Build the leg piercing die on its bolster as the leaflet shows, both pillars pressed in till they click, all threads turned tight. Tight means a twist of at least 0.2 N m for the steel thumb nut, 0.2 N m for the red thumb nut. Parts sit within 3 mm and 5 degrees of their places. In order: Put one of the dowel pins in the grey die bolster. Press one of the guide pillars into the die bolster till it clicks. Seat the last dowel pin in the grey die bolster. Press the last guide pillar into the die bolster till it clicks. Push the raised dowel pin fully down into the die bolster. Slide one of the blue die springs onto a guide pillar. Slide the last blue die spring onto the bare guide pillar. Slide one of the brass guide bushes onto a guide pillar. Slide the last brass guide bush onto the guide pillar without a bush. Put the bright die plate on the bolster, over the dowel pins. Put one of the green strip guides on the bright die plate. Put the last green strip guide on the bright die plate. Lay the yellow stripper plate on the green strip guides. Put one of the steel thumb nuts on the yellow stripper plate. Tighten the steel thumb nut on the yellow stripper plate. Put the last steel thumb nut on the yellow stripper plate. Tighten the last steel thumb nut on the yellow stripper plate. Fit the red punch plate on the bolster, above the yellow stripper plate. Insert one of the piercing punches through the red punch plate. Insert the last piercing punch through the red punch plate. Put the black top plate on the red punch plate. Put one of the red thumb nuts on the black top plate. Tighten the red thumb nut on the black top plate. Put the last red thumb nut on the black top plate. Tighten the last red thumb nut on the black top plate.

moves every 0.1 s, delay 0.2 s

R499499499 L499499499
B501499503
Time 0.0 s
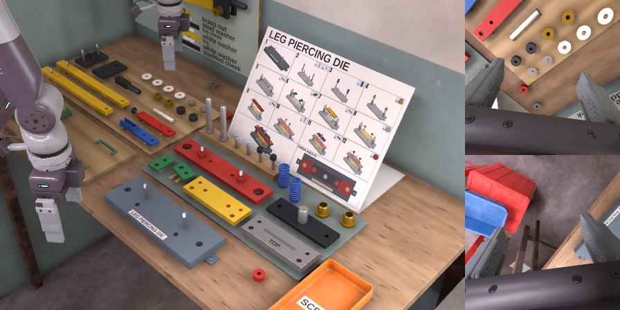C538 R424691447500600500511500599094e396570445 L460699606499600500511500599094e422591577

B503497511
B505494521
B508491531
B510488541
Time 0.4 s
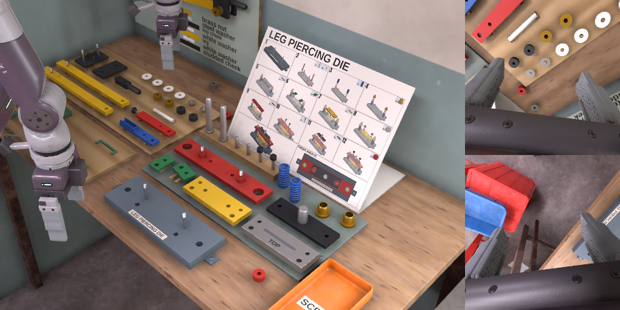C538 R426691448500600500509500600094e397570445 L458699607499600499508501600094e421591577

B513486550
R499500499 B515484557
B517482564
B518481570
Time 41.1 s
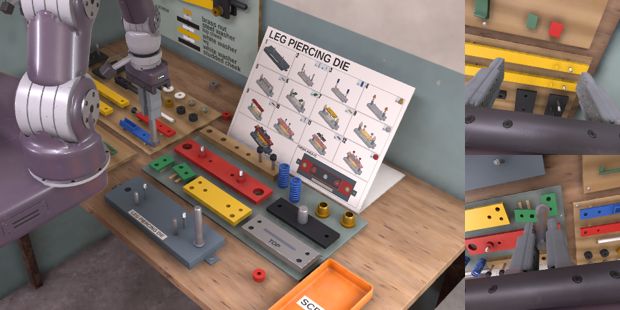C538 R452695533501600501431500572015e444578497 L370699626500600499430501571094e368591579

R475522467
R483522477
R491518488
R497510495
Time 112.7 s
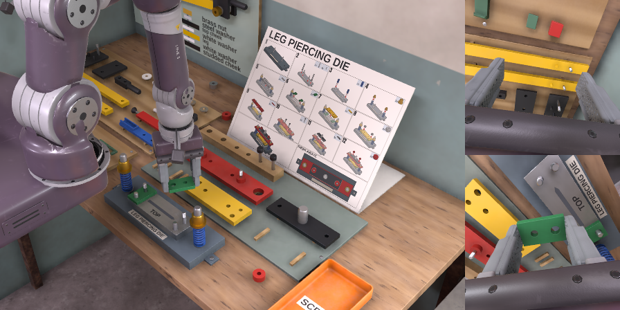C538 R471714496500600500405500470056e461589484 L370699626500600499430501571094e368590580

R501501479500483500500e500502483 Le500500501
R501503480500482500500e500504484 Le500500502
R500506483500482500500e500507487 Le500500502
R500508486500485500500e500509489 Le500500502
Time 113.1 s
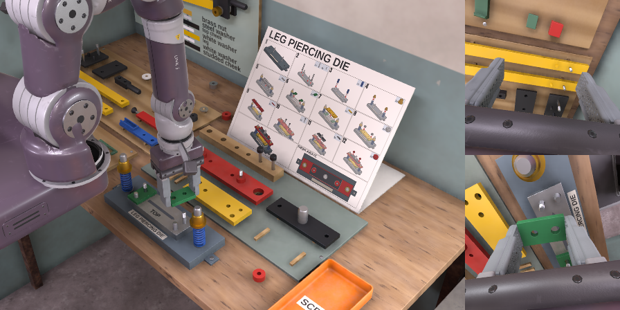C538 R472714487500600500416501445056e462589478 L370699626500600499430501571094e368590580

R501505492500491500500e501507494
Re500502498
R500499499
hold
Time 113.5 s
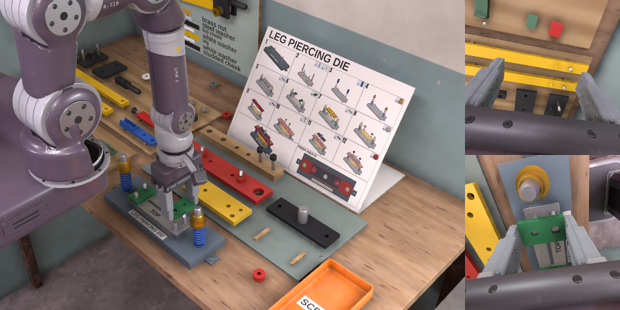C538 R472717483500600500428500431056e463592474 L370699626500600499430501571094e368590580

R500500499
R500505499e500506500 Le500500501
R500510499e500511500 Le500500502
R500510499e501511501
R499508498e500509500 Le500501500
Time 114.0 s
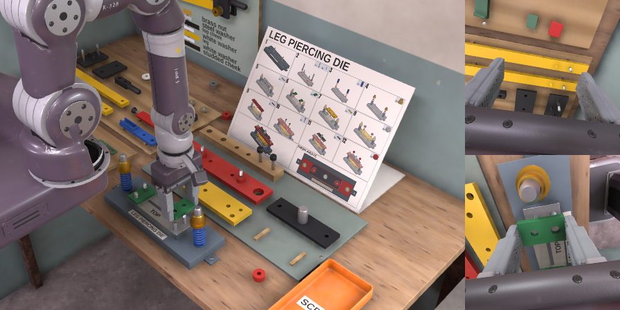C538 R472718483500600500428500431056e463593474 L370699626500600499430501571094e368590580

R499504498e500506500
R500501499e500502499 Le500500501
Re501501500
R500499499
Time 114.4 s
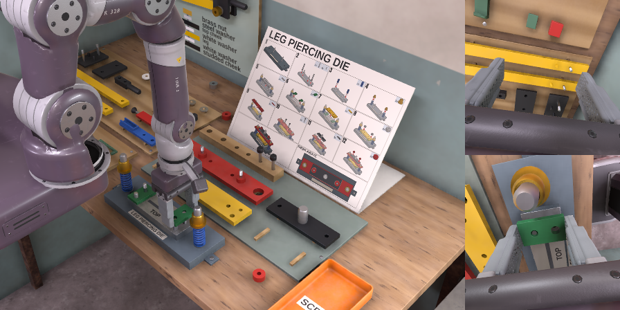C538 R472722482500600500428500431056e463597474 L370699626500600499430501571094e368590580

R500500498
R500506499e509506508 Le500501500
R499513499e514511514
R500513499e511512511
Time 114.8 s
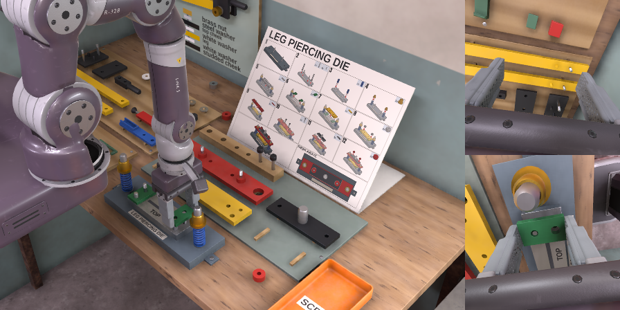C538 R472723483500600500428500431056e463597474 L370699626500600499430501571094e368590580

R501509499e507509507
R500505498e504505503
Re501502501
hold
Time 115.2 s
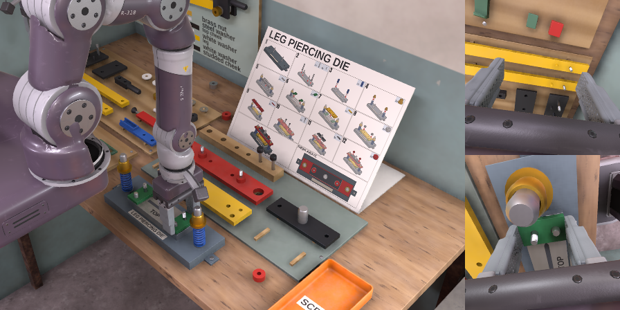C538 R472728483500600500428500431056e468601479 L370700626500600499430501571094e368590580

hold
R500500499500500501511
hold
R500500499500500500500
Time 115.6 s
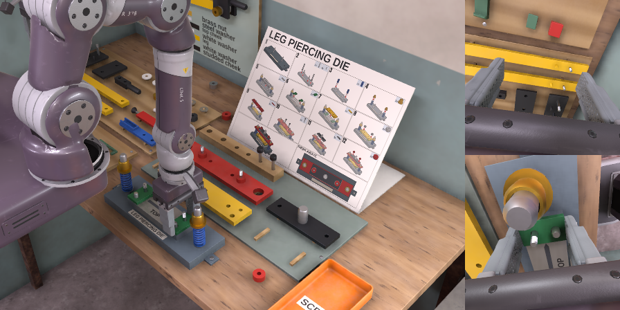C538 R472728483501600500428501431056e468602479 L370699626500600499430501571094e368590580

hold
hold
hold
R500488500500500500505e501488501 Le500500499
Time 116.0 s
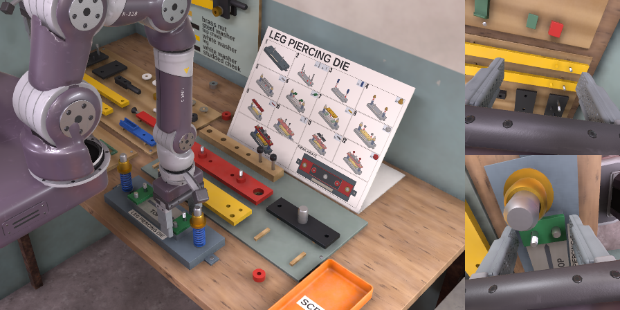C538 R472729483500600500428500431067e468602479 L370699626500600499430501571094e368590580

R503476502e500477501 Le500501499
R510471512e499473502 Le500501499
R518473523e500477505 Le500501499
R525483533
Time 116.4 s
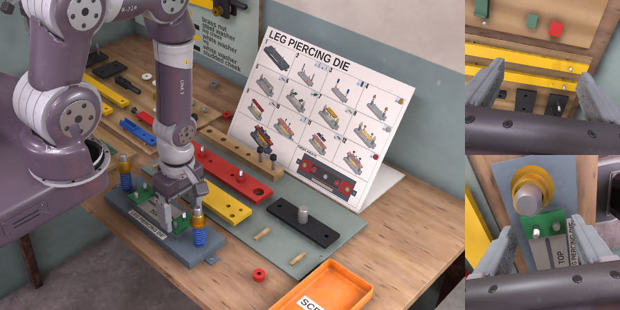C538 R472723483500600500428500431072e468597479 L370699626500600499430501571094e368590580

R530496539
R529510537
R524520531
R515524519
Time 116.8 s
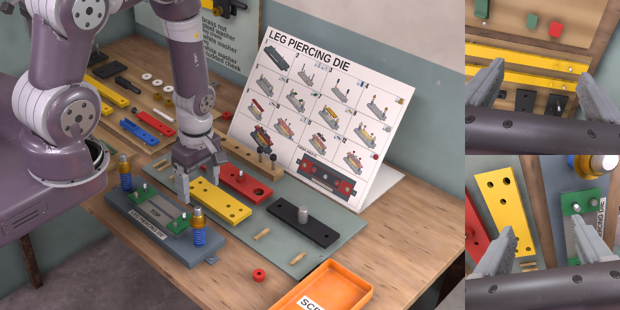C538 R483716497500600500428500431072e469592483 L370699626500600499430501571094e368590580

R507521508
R502512502
hold
hold
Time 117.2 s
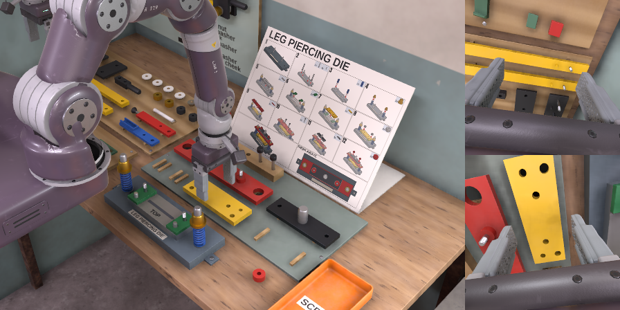C538 R490726507500600499428499431072e474603489 L370699626500600499430500571094e368590580

hold
R500508498
R500516498
R500516498
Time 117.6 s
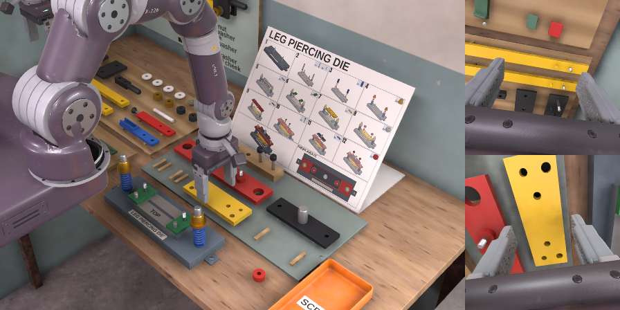C538 R490727507500600500428500431072e474604490 L370699626500600499430501571094e368590580

R500512499
R500506499
hold
hold
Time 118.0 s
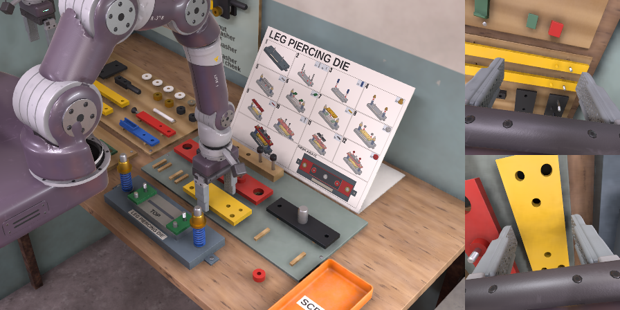C538 R490733507500600500428500431072e475610491 L370699626500600499430501571094e368590580

R500499499500500500460
R500499499500500500460
R500499499500500500460
R500499499500500500490
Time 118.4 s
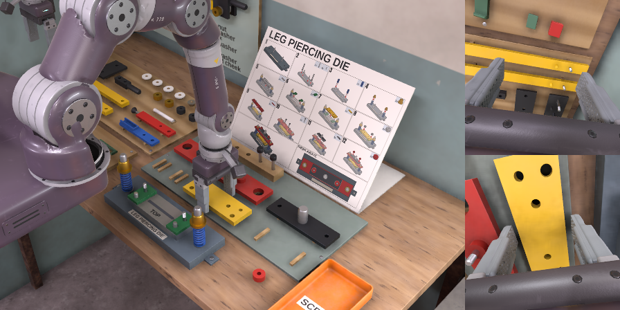C538 R490734507500600500428500431057e475610491 L370699626500600499430501571094e368590580

R500499499501500500490
R500499499501500500490
R500499499500500500500
hold
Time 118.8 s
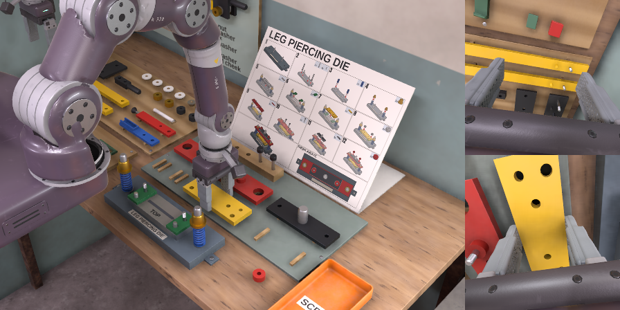C538 R490734507500600500428500431056e475610491 L370699626500600499430501571094e368590580

hold
hold
hold
R500487499
R498474499
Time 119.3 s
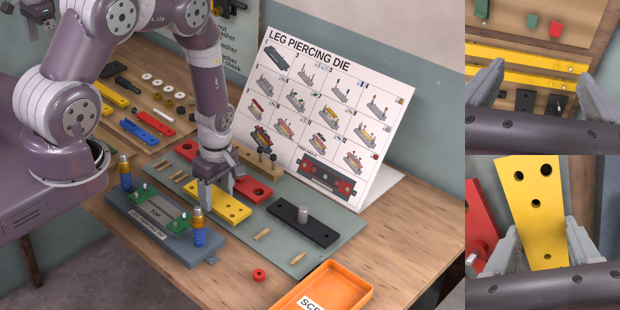C538 R490734507500600500428500431056e475610491 L370699626500600499430501571094e368590580

R490462498
R479456495
R466463493
R458477491
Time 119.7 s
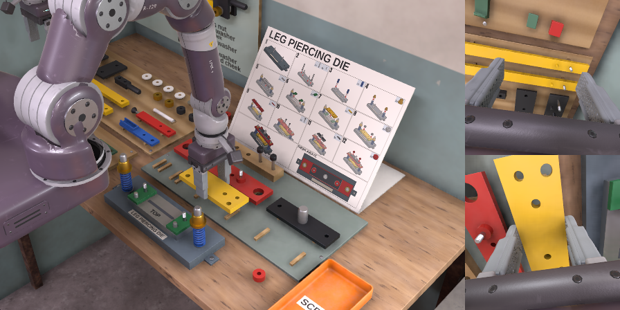C538 R487722506500600500428500431056e472601489 L370699626500600499430500571094e368590580

R463490492
R474498494
R487500496
R496499498
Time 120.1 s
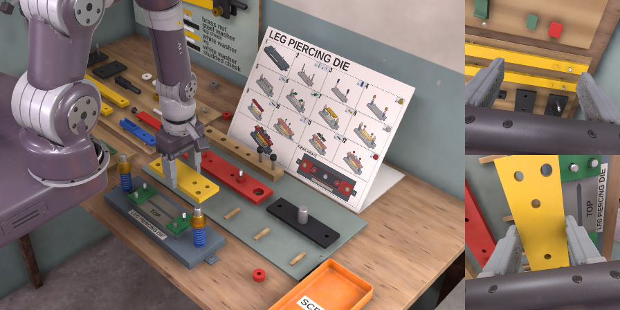C538 R471714504500600500428500431056e461590488 L370699626500600499430501571094e368590580

hold
hold
hold
hold
hold
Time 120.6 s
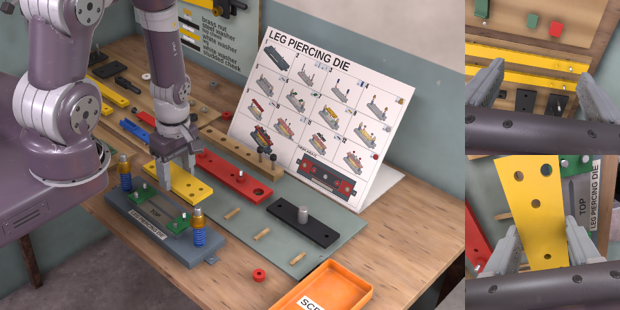C538 R469715503500600500428500431056e460590489 L370699626500600499430501571094e368590580

R499498499
hold
R500497499
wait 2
R494497493
R488498487
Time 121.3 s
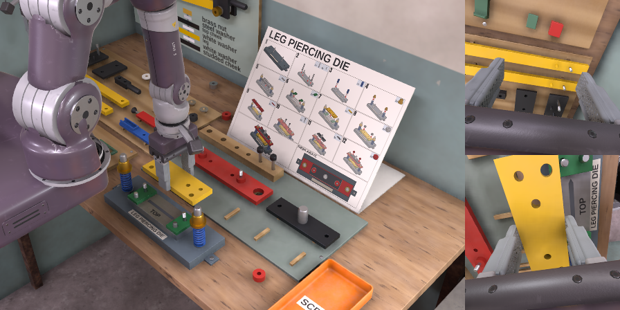C538 R469715503500600500428500431056e459590489 L370699626500600499430501571094e368590580

R485500483e493501495
R484500483e490502492 Le500500501
R486502485e491504493
R490503489e496505498
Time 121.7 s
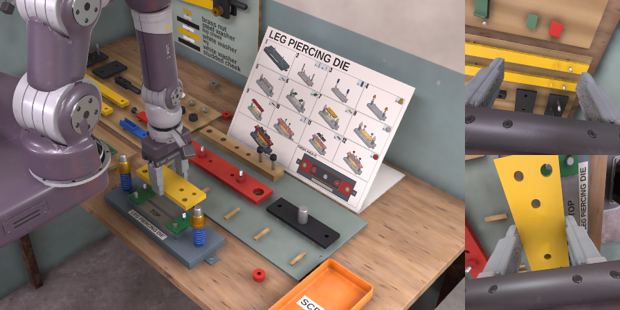C538 R464716499500600500428500431056e457590488 L370700626500600499430501571094e368590580

R494505493e498507500 Le500501501
R499506498e501508503
R500507498e501510501 Le500500501
R500506498e500509499 Le500500502
